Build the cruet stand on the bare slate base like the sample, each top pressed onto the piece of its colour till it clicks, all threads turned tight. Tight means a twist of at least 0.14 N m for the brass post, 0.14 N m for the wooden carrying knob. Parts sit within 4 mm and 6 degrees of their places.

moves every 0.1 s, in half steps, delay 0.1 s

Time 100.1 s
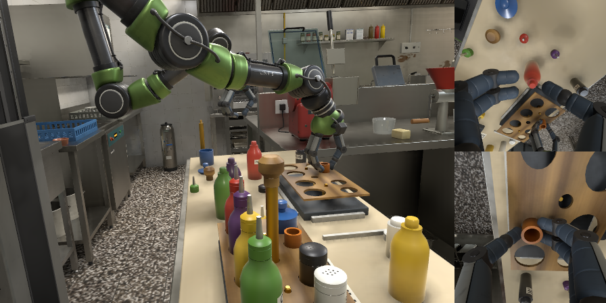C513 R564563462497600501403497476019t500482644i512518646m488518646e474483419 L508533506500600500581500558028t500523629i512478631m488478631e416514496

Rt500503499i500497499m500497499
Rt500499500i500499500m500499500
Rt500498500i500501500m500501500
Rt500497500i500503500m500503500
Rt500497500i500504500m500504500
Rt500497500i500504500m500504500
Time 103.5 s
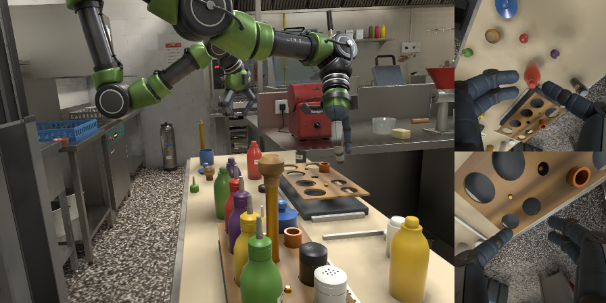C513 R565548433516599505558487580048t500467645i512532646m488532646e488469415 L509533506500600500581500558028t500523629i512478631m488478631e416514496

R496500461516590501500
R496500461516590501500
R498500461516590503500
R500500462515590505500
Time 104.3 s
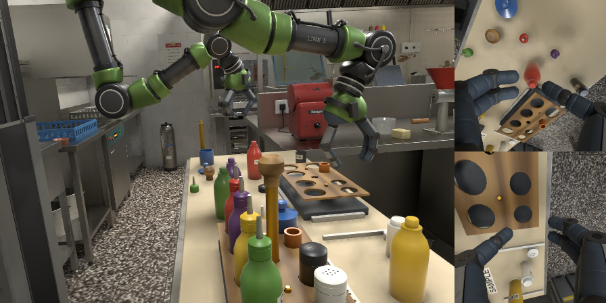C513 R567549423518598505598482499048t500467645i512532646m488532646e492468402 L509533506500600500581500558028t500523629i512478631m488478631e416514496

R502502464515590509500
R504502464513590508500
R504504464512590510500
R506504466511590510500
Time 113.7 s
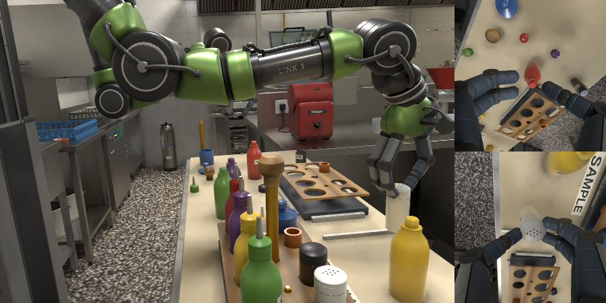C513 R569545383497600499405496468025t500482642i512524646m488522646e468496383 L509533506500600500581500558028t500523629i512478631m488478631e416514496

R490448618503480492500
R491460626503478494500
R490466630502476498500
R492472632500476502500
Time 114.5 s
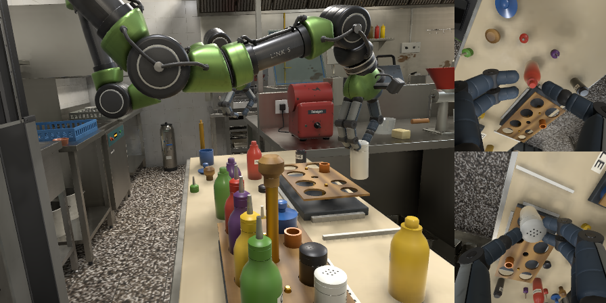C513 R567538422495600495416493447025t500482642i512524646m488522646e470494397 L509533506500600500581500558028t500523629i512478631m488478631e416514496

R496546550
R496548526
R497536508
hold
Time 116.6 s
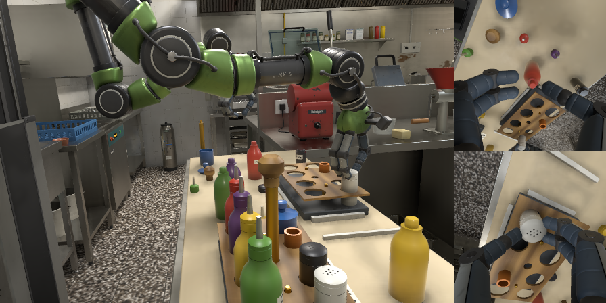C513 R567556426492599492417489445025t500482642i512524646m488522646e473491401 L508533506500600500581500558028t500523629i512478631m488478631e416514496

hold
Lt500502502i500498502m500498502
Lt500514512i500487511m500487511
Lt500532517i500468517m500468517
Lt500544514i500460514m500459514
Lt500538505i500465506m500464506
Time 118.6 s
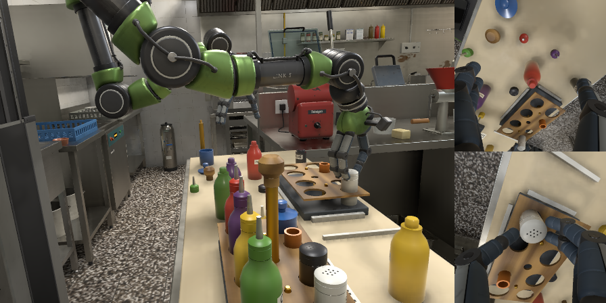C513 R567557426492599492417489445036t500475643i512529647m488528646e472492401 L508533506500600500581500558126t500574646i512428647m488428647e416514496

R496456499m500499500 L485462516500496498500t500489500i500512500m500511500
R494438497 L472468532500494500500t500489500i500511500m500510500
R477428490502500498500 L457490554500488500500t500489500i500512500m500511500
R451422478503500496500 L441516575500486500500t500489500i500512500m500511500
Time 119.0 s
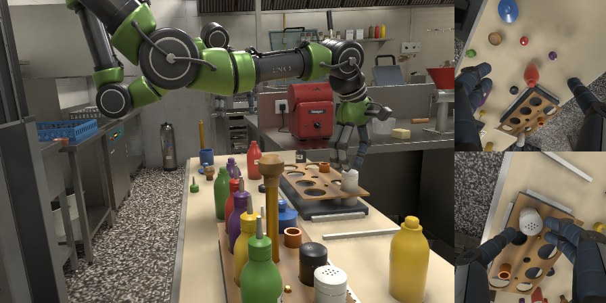C513 R566547426493600493417490445038t500472645i512527647m488526646e471493400 L504528512500600499579500562095t500557646i512446647m488444647e415514497

R420426466505500495500 L430538588502482500500t500489500i500511500m500511500
R398434454505500495500 L423552595502482500500t500489500i500511500m500511500
R383446448507500495500 L421560596502480500500t500491500i500505500m500510500
R375456445507500495500 L423564595502480500500t500496500i500505500m500504500
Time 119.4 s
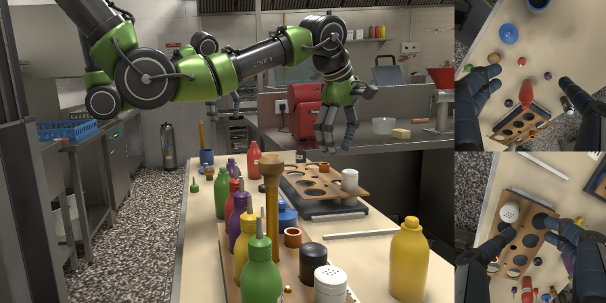C513 R551537419497600496417495444038t500472645i512527647m488526646e458502396 L493536527500600500572500569072t500545646i512456647m488456647e404515497

R372464444 L426570593500480500500i500501500
R372466442505500497500 L428574591502482500500t500496500i500505500m500502500
R372468444 L435582584502484500500t500498500i500501500
R372470444502500498500 L443590572502486500500t500497500i500503500m500503500
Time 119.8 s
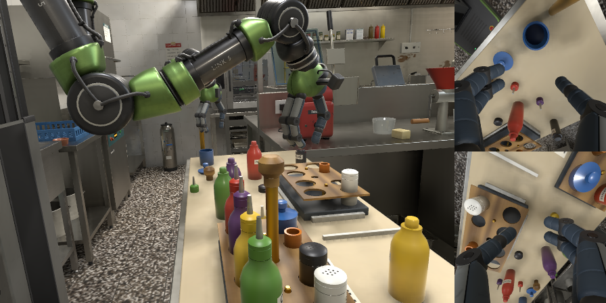C513 R533532411499600499417498444038t500472645i512527647m488526646e441510390 L483547539500600500566500575067t500543646i512459647m488458647e395515493

R370470444 L459590552t500500499i500499500m500501500
R370470444 L475582530
R372470444502500500500 L487560514t500501500i500499500
R377472445 L493536505500498498500
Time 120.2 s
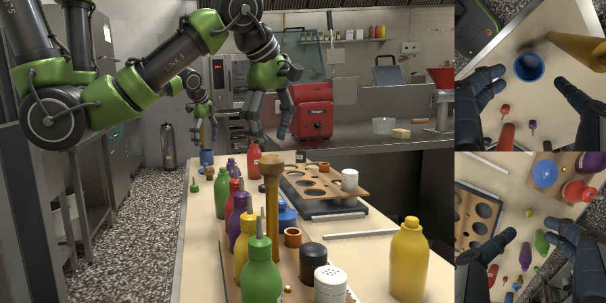C513 R511527401500600500417500444038t500472645i512527647m488526646e424514387 L478561546500600500563500578067t500543645i512458647m488459647e392514491

R389476451
R409480460500500500500
R436484473
R462490483
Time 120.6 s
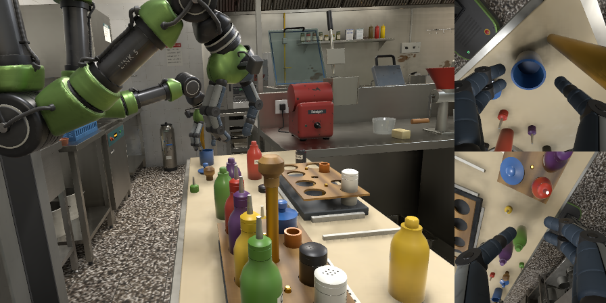C513 R498524395500600500417500445038t500472645i512527647m488526646e410515386 L478562546501600500562500578067t500543646i512458647m488459647e392514490

hold
hold
hold
hold
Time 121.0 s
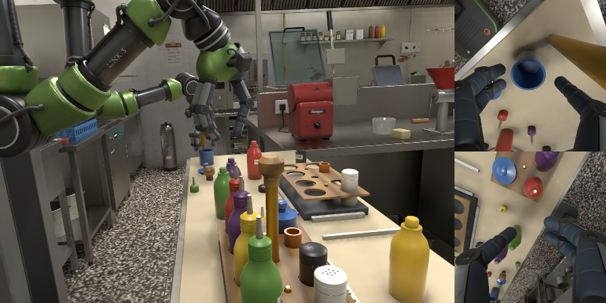C513 R496524395500600500417500444038t500472645i512527647m488526646e409515386 L478562546500600500562500578067t500543646i512458647m488459647e392514490

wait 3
R498500500
R498502498
hold
hold
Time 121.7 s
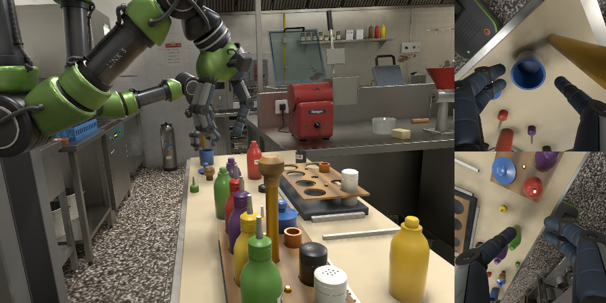C513 R496524394500600500417500444038t500472645i512527647m488526646e409515386 L478562546500600500562500578067t500543646i512458647m488459647e392514490

R496498499
hold
hold
L498508498t500496500i500504500m500504500
L499518496502500502500t500497500i500502500m500502500
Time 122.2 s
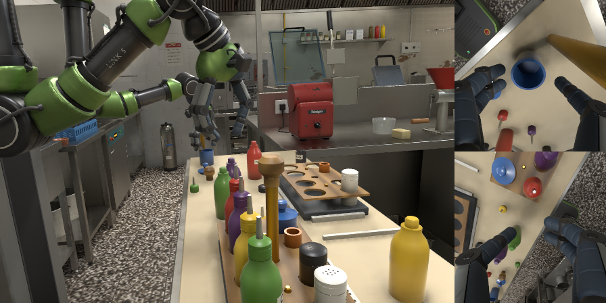C513 R496524394500600500417500444038t500472645i512527647m488526646e409515386 L478562546501600500562500578067t500543646i512458647m488459647e392514490

L499530496t500494499i500505499m500505499
L498532498t500499500i500501500m500501500
L498524498t500495499i500505499m500505499
L498514500t500501500i500500501m500500501
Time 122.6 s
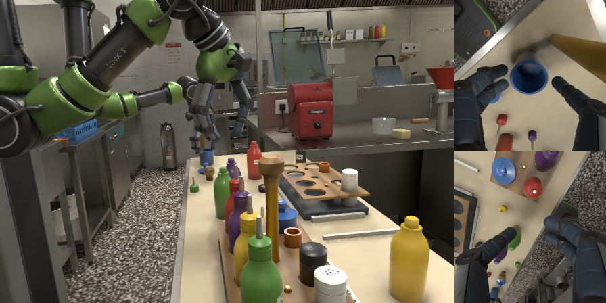C513 R496524394500600500417500444038t500472645i512527647m488526646e409515386 L478566546499600500562500578059t500539645i512462646m488462647e392514490

Lm500499500
Lt500496500i500504500m500504500
Li500505500
Li500505500
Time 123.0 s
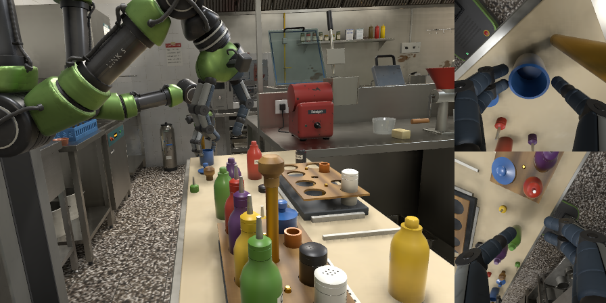C513 R496524394500600500417500444038t500472645i512527647m488526646e409515386 L478568546499600501562500578053t500535645i512465647m488466647e392514490

Lt500495500i500505500m500505500
Lt500498500i500502500m500502500
Lt500494499i500504499m500505499
Lt500490498i500507499m500507499
hold
L498496500t500489498i500509498m500509498
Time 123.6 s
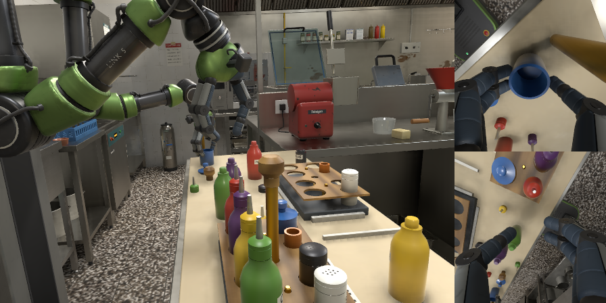C513 R496524394500600500417500444038t500472645i512527647m488526646e409515386 L478568546499600501562500578046t500532645i512468647m488468647e392514490

L498482498
L501462496m500510498
L516438487500502500500
L539422472500504500500
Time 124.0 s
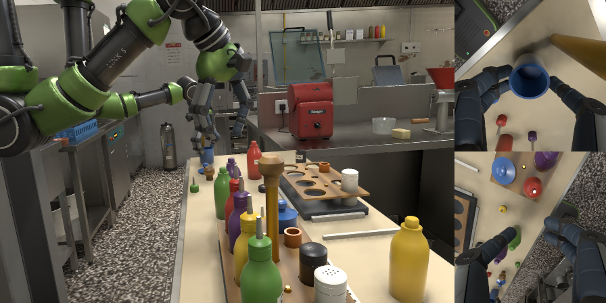C513 R496524394500600500417500444038t500472645i512527647m488526646e409515386 L480562545499600501563500578046t500532645i512469646m488468646e392514491

L566422454498508500500
L592430438498510500500
L608440427498512498500
L617448422500512498500
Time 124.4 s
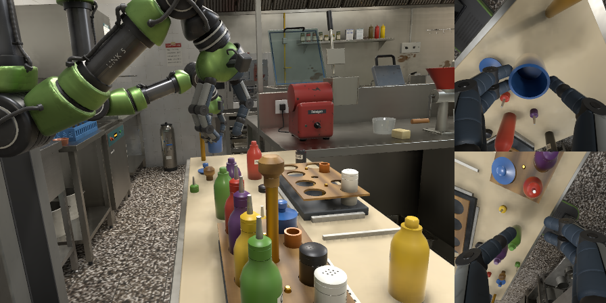C513 R496524394500600500417500444038t500472645i512527647m488526646e409515386 L492552537500600500566500575046t500532645i512469646m488468646e401515496

L619454419500514498500
L619460419500514500500
L619464417498514500500
L620468415498514500500
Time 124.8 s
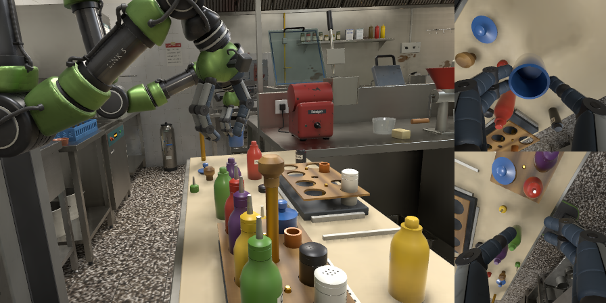C513 R496524394500600500417500444038t500472645i512527647m488526646e409515386 L511546525500600501572500570046t500532645i512469646m488468646e416514498

L619472410498514500500
L617474408500514498500
L612480401498514498500
L608484399498514500500
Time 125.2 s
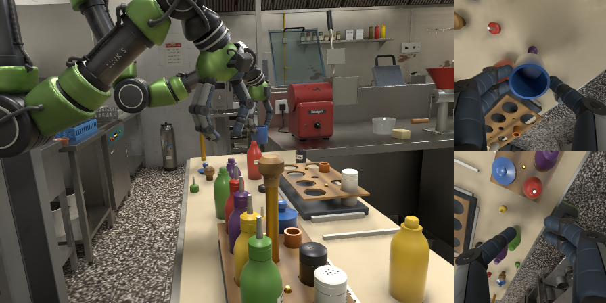C513 R496524394500600500417500444038t500472645i512527647m488526646e409515386 L530542511500600500577500564046t500532645i512469646m488468646e433510497

L605490394498514500500
L603494392500514500500
L602502389498514500500
L597508391498514500500
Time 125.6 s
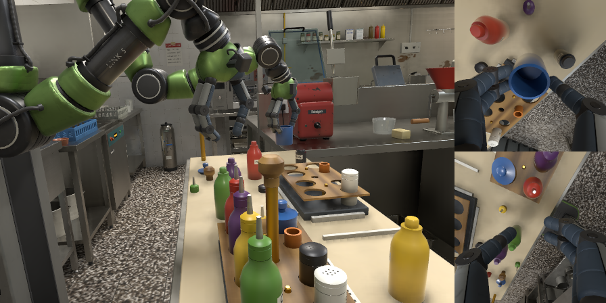C513 R496524394500600500417500444038t500472645i512527647m488526646e409515386 L549542492499600500582501557046t500532645i512469646m488468646e449502492

L590522398498512502500
L578536412498512502500
L553548438
L528554464
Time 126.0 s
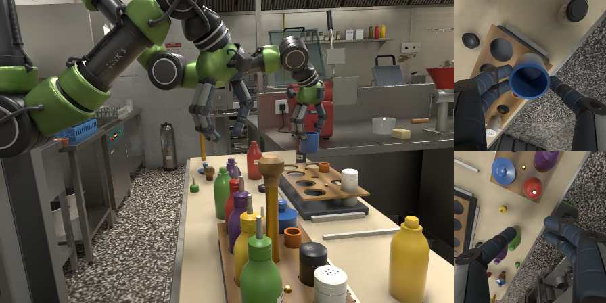C513 R496524394500600500417500444038t500472645i512527647m488526646e409515386 L560547479497600499585503553046t500532645i512469646m488468646e461493486

L511542486
hold
hold
hold
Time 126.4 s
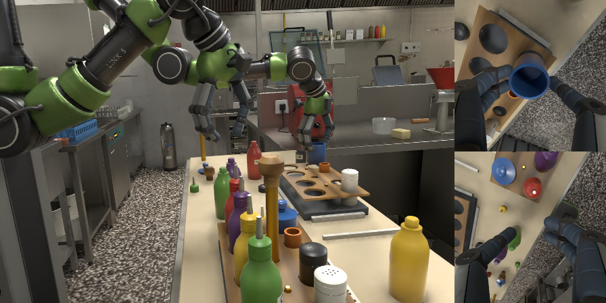C513 R496524394500600500417500444038t500472645i512527647m488526646e408515386 L562552477498600499585502552046t500532645i512469646m488468646e463492485

hold
L498508502
L499518504
L499524504
L497526504
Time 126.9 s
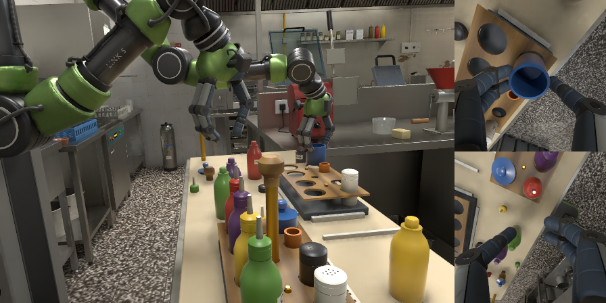C513 R496524394500600500417500444038t500472645i512527647m488526646e409515386 L562554477498600499585502552046t500532645i512469646m488468646e463491485

L496534501502500498500
L496540499503500496500
L496538499
L496532499
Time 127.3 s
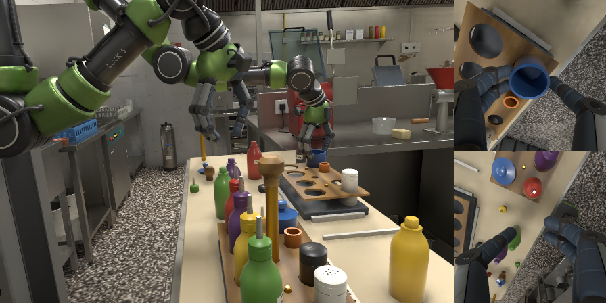C513 R496524394500600500417500444038t500472645i512527647m488526646e409515386 L562560478499600500585501552046t500532645i512469646m488468646e463491484

hold
hold
hold
hold
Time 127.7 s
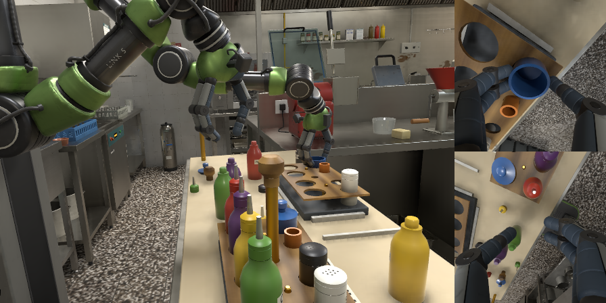C513 R496524394500600500417500444038t500472645i512527647m488526646e408515386 L562563477499600500585500552046t500532645i512469646m488469646e464491484

hold
hold
L496502501
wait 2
Lt500495499i500504499m500505499
Lt500499500i500500501m500500501
Lt500501500i500498500m500498500
Lt500503500i500497500m500497500
Lt500504500i500496500m500496500
L498500502t500506500i500495500m500495500
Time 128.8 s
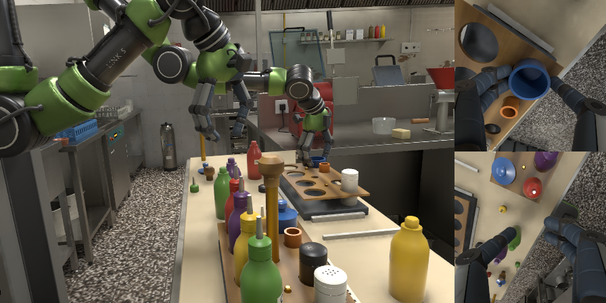C513 R496524394500600500417500444038t500472645i512527647m488526646e409515386 L562563478499600500585501552052t500535645i512466647m488466647e464491484

hold
Li500497500
hold
hold
L498490502
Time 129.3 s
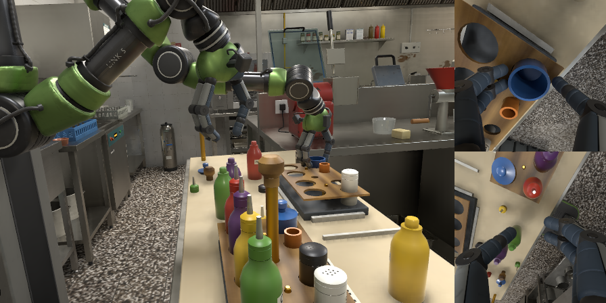C513 R496524394500600500417500444038t500472645i512527647m488526646e409515386 L562563478499600500585501552060t500539645i512462647m488462647e464491484

L498474502
L494456501
L491438503
L474426512t500492501i500508500m500508500
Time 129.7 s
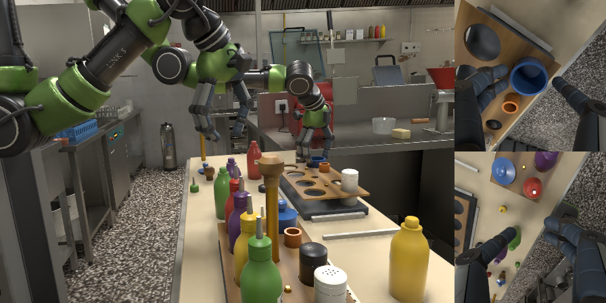C513 R496524394500600500417500444038t500472645i512527647m488526646e409515386 L562557478499600500585500552060t500539645i512462647m488462647e462492485

L445422527t500488501i500512500m500512500
L416428541t500488500i500512500m500512500
L394436553t500499500i500501500m500501500
L381448559t500495499i500504499m500504499
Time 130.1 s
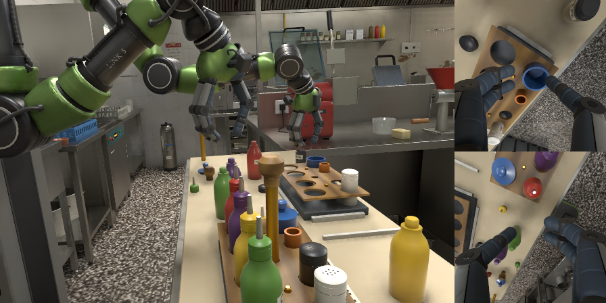C513 R496524394500600500417500444038t500472645i512527647m488526646e409515386 L552547483500600500585500552039t500529646i512472647m488472647e452500488

L374458562t500496500i500504500m500504500
L370466563t500496499i500503499m500503499
L369474565t500494498i500505499m500505499
L367486567t500499500i500501500m500501500
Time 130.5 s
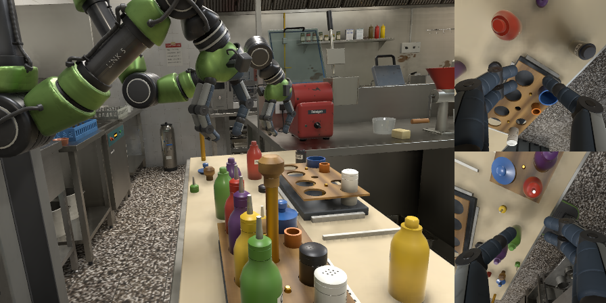C513 R496524394500600500417500444038t500472645i512527647m488526646e409515386 L532541492500600500585500552032t500525645i512475646m488475646e434509492

L367496565500500500500t500496500i500503500m500503500
L369508565t500501501i500501501m500501501
L372520564t500498500i500502500m500502500
L374534562t500501501i500500501m500500501
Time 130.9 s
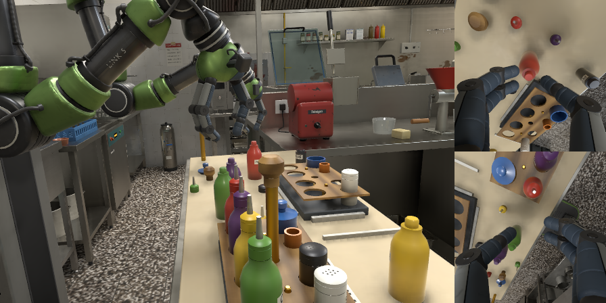C513 R496524394500600500417500444038t500472645i512527647m488526646e409515386 L509542504500600500585500552028t500523645i512477646m488478646e415514496

L376546560
L379554559
L381562557
L388570552
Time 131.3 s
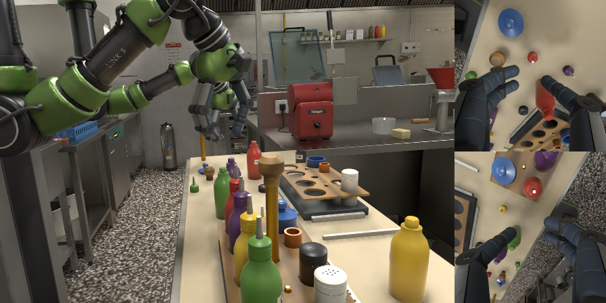C513 R496524394500600500417500444038t500472645i512527647m488526646e409515386 L493549512500600500585500552029t500524646i512477647m488477647e394514495

L401582546
L423586534
L452580520
L476562508
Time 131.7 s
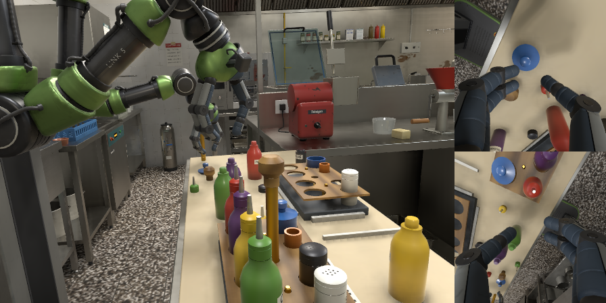C513 R496524394500600500417500444038t500472645i512527647m488526646e409515386 L480562518500600500585500552029t500524646i512477647m488477647e380512492

L489538502
hold
hold
hold
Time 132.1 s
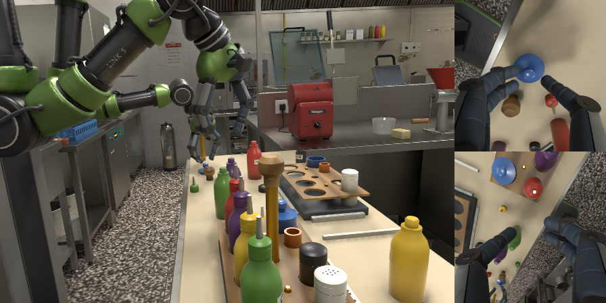C513 R496524394500600500417500444038t500472645i512527647m488526646e409515386 L479567518500600500585500552029t500524646i512477647m488477647e379512491

hold
hold
hold
L500498500
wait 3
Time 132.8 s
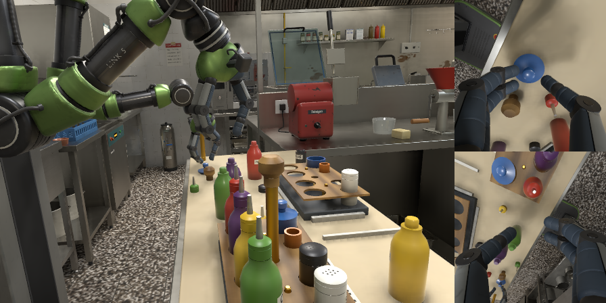C513 R496524394500600500417500444038t500472645i512527647m488526646e409515386 L479567518500600500585500552029t500524646i512477647m488477647e379512491

L498506498t500496500i500504500m500504500
L498516498t500496499i500504499m500504499
L498526498t500497500m500504500
L498530498t500496499i500504499m500504499
L498522500t500499500i500501500m500501500
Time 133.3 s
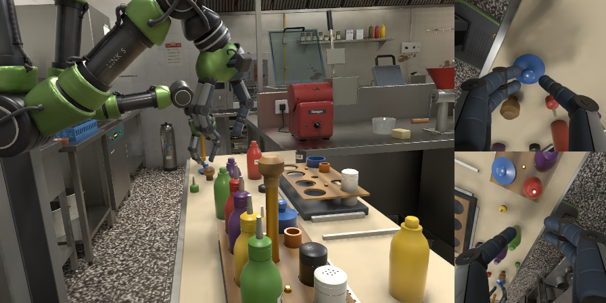C513 R496524394500600500417500444038t500472645i512527647m488526646e409515386 L479570518500600500585500552022t500520645i512480646m488481647e379512491

hold
Lt500501500
Lt500497500i500503500m500504500
L498500500t500496500i500504500m500505500
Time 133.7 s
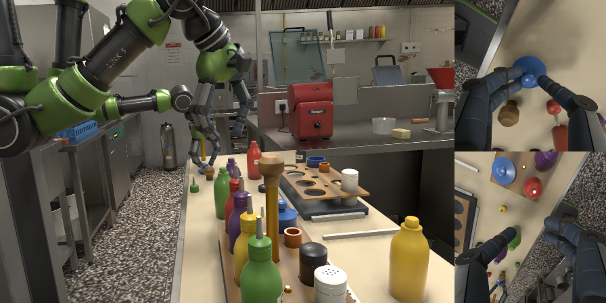C513 R496524394500600500417500444038t500472645i512527647m488526646e409515386 L479572518500600500585500552020t500519645i512481646m488482646e379512491

Li500505500
Lt500500501i500501500m500501500
Lt500497499i500502499m500502499
Lt500493497i500504498m500505498
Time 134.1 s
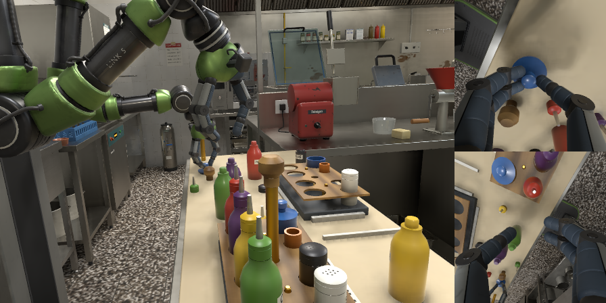C513 R496524394500600500417500444038t500472645i512527647m488526646e409515386 L479572518500600500585500552014t500516646i512485646m488486647e379512491

L498496500
L498482500i500505498m500506498
L500464498
L509438493
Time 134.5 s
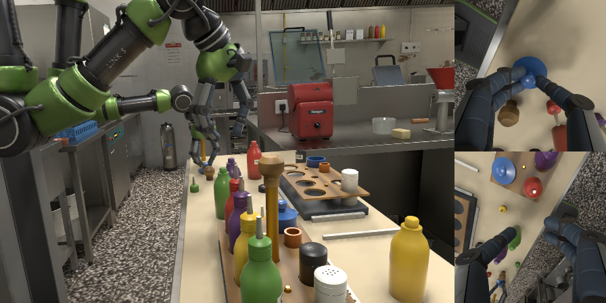C513 R496524394500600500417500444038t500472645i512527647m488526646e409515386 L479571518500600500585500552011t500514644i512486646m488486646e379512491

L522418488t500494498i500505499m500506498
L546404477
L566400467t500493498i500506499m500507498
L584400457i500507498
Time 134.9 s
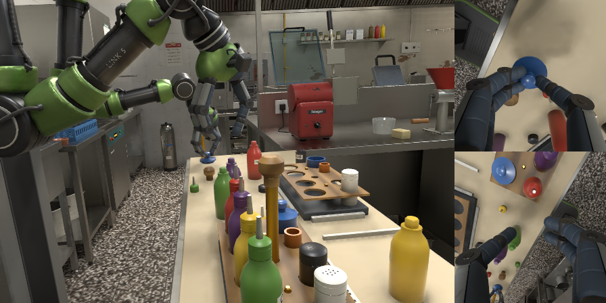C513 R496524394500600500417500444038t500472645i512527647m488526646e409515386 L485557515500600500585500552010t500514645i512486646m488487646e385513494

L593404453t500492497m500508497
L600408450t500491497i500507497
L604416449m500508497
L609428445
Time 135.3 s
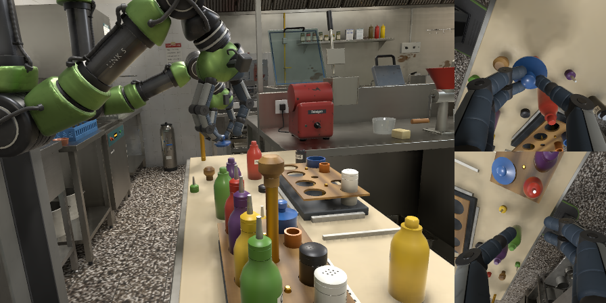C513 R496524394500600500417500444038t500472645i512527647m488526646e409515386 L498544509500600500585500552010t500514645i512487646m488487646e404515496

L613440442
L620458439
L624474438
L626490436
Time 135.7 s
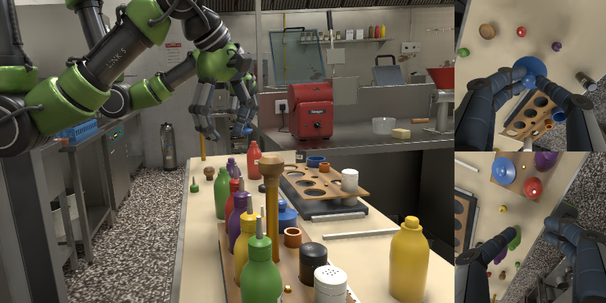C513 R496524394500600500417500444038t500472645i512527647m488526646e409515386 L519535499500600500585500552010t500514645i512487646m488487646e425512495

L626502436498500500500
L624510438
L624516438498500500500
L622524437498500502500
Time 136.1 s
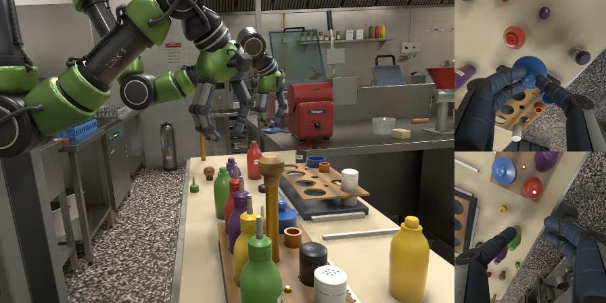C513 R496524394500600500417500444038t500472645i512527647m488526646e409515386 L537536490499600500585501552010t500514645i512487646m488487646e443505491

L620530439
L611544446497500504500
L595556453
L564562468498500502500
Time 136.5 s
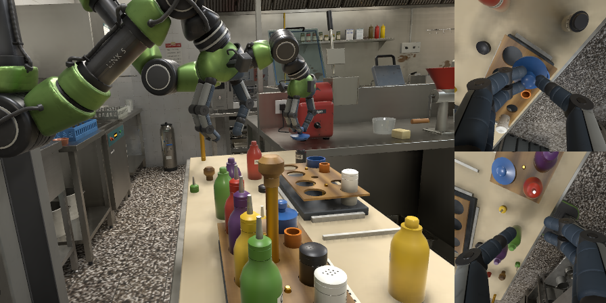C513 R496524394500600500417500444038t500472645i512527647m488526646e409515386 L556542481497600499585504552010t500514645i512487646m488487646e460494486

L533560483
L511544494
hold
hold
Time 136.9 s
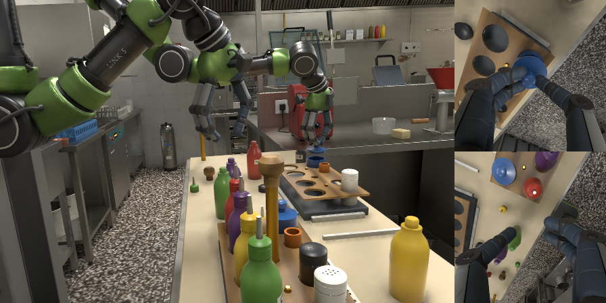C513 R496524394500600500417500444038t500472645i512527647m488526646e408515386 L563550478496600498585505552010t500514645i512487646m488487646e465490485

L498502502
hold
hold
hold
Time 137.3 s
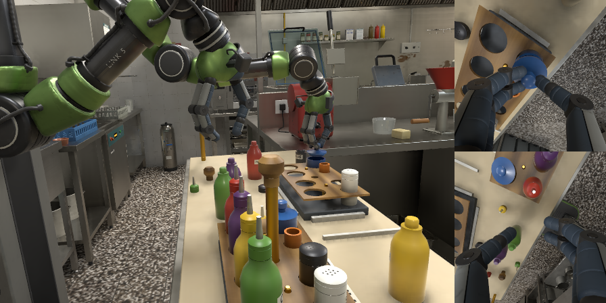C513 R496524394500600500417500444038t500472645i512527647m488526646e409515386 L563551478496600498585504552010t500514645i512487646m488487646e465490485

L496498501
L496502501
L494512501
L494518501
